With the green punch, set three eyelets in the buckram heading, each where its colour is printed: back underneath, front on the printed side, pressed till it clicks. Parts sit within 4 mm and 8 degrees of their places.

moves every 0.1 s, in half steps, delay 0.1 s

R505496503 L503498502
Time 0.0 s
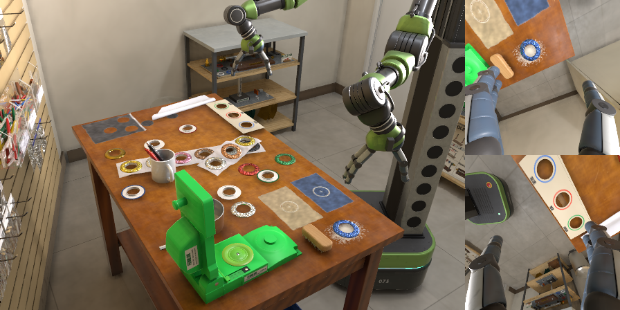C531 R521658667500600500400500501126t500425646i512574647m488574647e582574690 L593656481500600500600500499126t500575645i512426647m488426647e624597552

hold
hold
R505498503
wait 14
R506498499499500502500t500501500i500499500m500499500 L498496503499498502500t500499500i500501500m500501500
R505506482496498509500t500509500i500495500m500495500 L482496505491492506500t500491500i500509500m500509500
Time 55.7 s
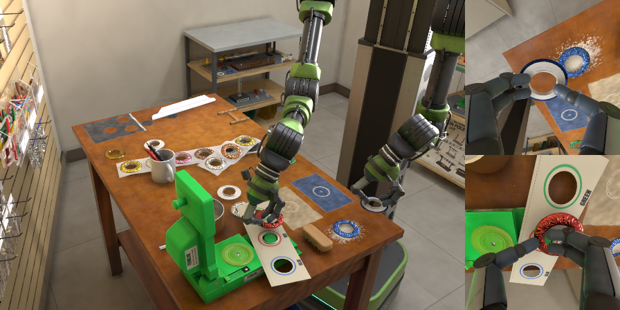C531 R521687468505600505578492563009t500486630i512513631m488513631e555635562 L600685489501600499400501497031t500524629i512476631m488477631e658663559

R503504469
R500502490
Rt500503498m500498499
Rt500503499
R500498502498500500500
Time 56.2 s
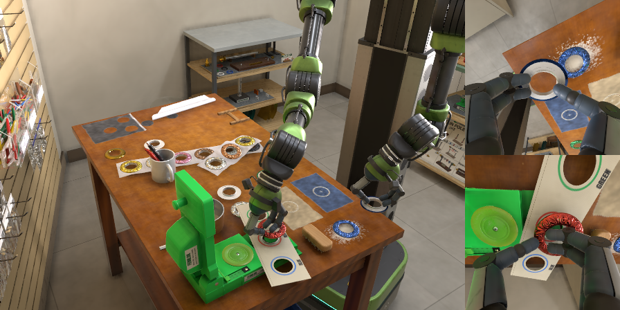C531 R522687462505600505575493565009t500486630i512513631m488513631e554627555 L600685489501600499400501497031t500524629i512476631m488477631e658663559

R500500502
R498510502494500503500
R497520505493500505500
R495526505493500507500
R497526505495500505500
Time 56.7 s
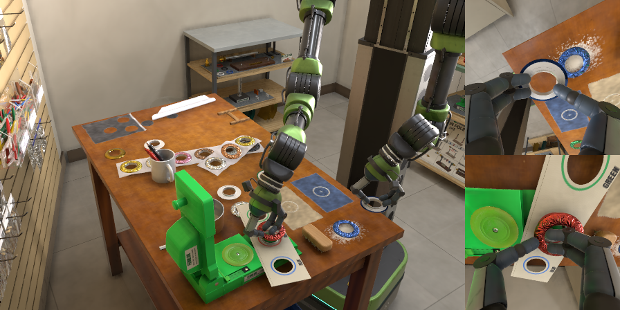C531 R521690462503600502576496565009t500486630i512513631m488513631e554629556 L600685489501600500400501497031t500524629i512476631m488477631e658663559

R498524502496500503500
R500518502t500502498i500498499m500499499
R500510502t500501500i500499500m500499500
Rt500499500i500501500m500501500
Rt500498500i500502500m500502500
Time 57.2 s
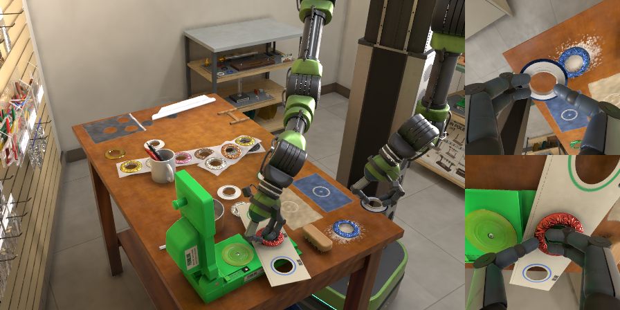C531 R521694462501600500576499565009t500486630i512513631m488513631e555631557 L600685489501600500400501497031t500524629i512476631m488477631e658663559

Rt500496500i500504500m500504500
Rt500494500i500505500m500505500
Rt500496500m500503500
hold
hold
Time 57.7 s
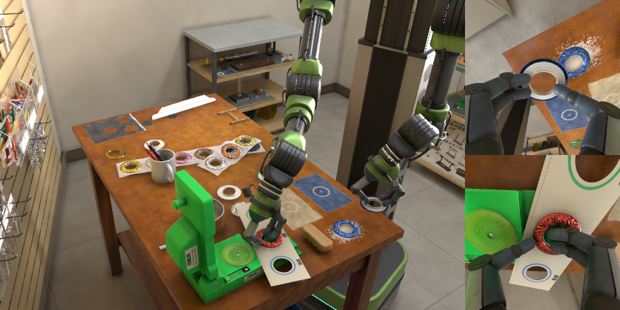C531 R521694462501600500576499565020t500481630i512518631m488518631e555631557 L600685489501600500400501497031t500524629i512476631m488477631e658663559

Ri500500499
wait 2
R499500504t500502499i500499500m500499499
Rt500504498i500498499m500497499
R498502502t500501499i500499500m500499499
Rt500502499i500498499m500498499
Rt500501501i500498501m500498501
Rt500501500i500499500m500499500
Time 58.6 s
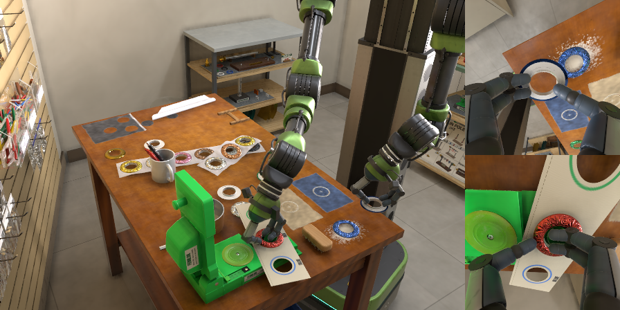C531 R521695462501600500576499565015t500484629i512516630m488516630e555630557 L600685489501600500400501497031t500524629i512476631m488477631e658663559

Rt500502499i500499499m500498499
R501498504t500501500i500499500m500499500 Li500503499
Rt500502499i500498499m500498499
Ri500498500
Rt500499501i500500501m500500501
Rm500501501
hold
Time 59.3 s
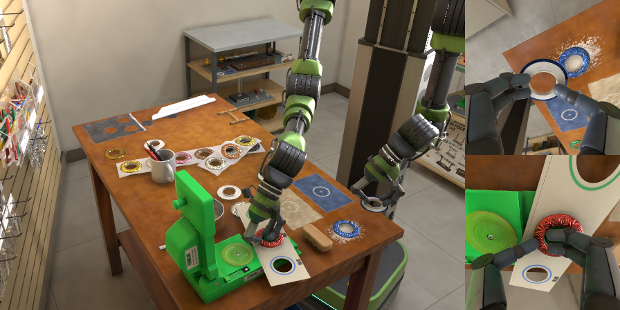C531 R521695462501600500576499565011t500485629i512514630m488514630e555631557 L600685489501600500400501497031t500524629i512476631m488477631e658663559

Ri500501500m500502500
Rt500496500i500504500m500504500
hold
hold
Rt500499500i500501500
hold
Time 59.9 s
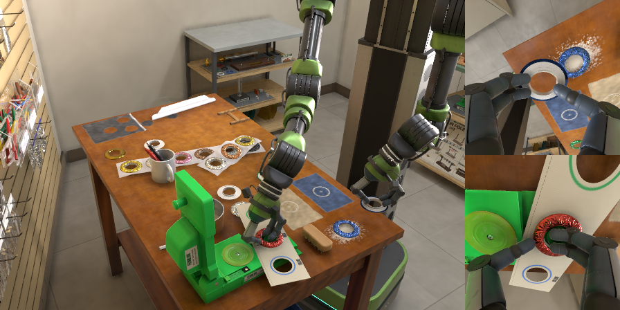C531 R521695462501600500576499565020t500481629i512518631m488518631e555631557 L600685489501600500400501497031t500524629i512476631m488477631e658663559

hold
R500482502
R500466502
R500446502
R499436504
R499436504
R499446504
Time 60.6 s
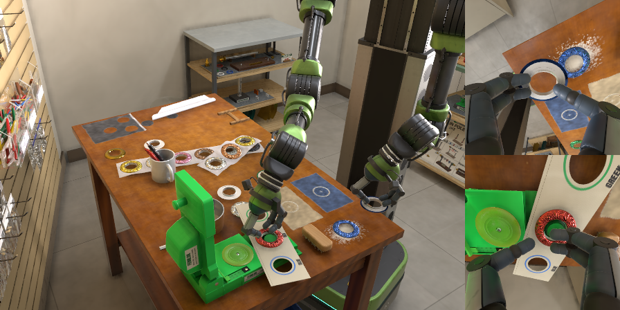C531 R521687462501600500576499565020t500481629i512518631m488518631e555631558 L600685489501600500400501497031t500524629i512476631m488477631e658663559

R501466504
R500482502
hold
hold
hold
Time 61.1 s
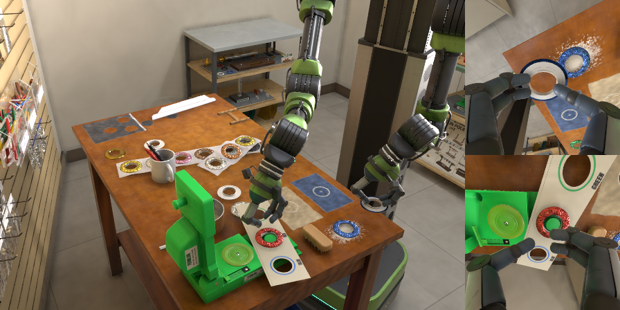C531 R521680462501600500576499565020t500481629i512518631m488518631e555631557 L600685489501600500400501497031t500524629i512476631m488477631e658663559

Rt500497503i500503503m500504503
Rt500477512i500522512m500522512
Rt500448512i500554512m500554512
Rt500430499i500573498m500573498
Rt500441488i500562486m500562486
hold
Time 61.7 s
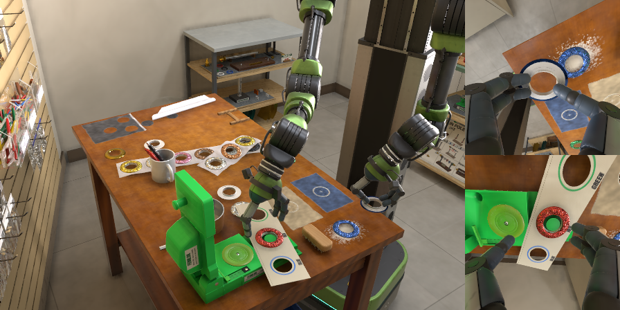C531 R521680462501600500576499565115t500434643i512567645m488567645e555631557 L600685489501600500400501497031t500524629i512476631m488477631e658663559

Rt500484489i500514490
hold
hold
R505484491489510494500t500508505i500491505m500491505
R508470476477522483500t500513509i500487509m500487508
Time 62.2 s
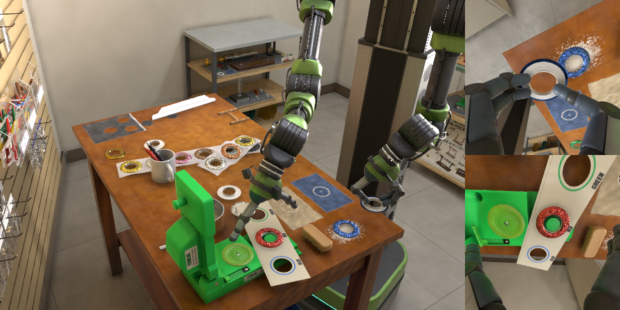C531 R521680462501600500576499565126t500397627i512602629m488602629e555631557 L600685489501600500400501497031t500524629i512476631m488477631e658663559

R514448459463538471500t500513509i500487508m500488508
R518434447451550461500t500512508i500489507m500489507
R518422436444556454500t500504503i500498501m500497502
R518418432444560450500t500511506i500493503m500491504
R511412431445560448500t500501501i500499501m500499501
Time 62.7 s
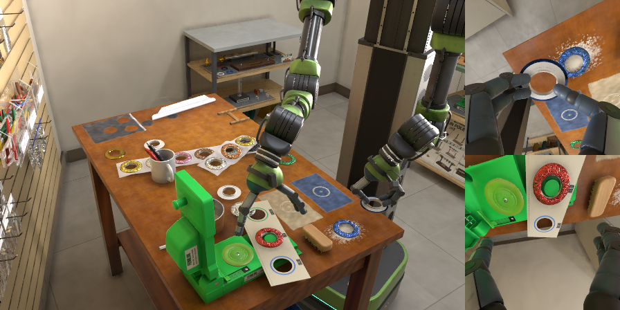C531 R524669451519593469591495541126t500413638i512587639m488586639e553631558 L600685489501600500400501497031t500524629i512476631m488477631e658663559

R506410432449560445500t500508504i500492504m500492504
R496408436450560441500t500498500i500500501m500500501
R486406439452560439500t500505503i500497502m500497502
R475404445454560436500t500515505i500490504m500490504
R468404448457560436500t500498498i500501500m500501499
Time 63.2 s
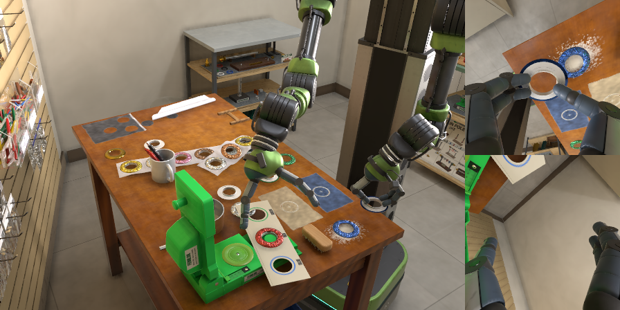C531 R525648435528561426593462504126t500418642i512583641m488582642e551629557 L600685489501600500400501497031t500524629i512476631m488477631e658663559

R459408456459560434500t500493497i500503499
R453408461459560434500
R447414472461560433500
R442418479463558431500
R435426486465558431500m500501500
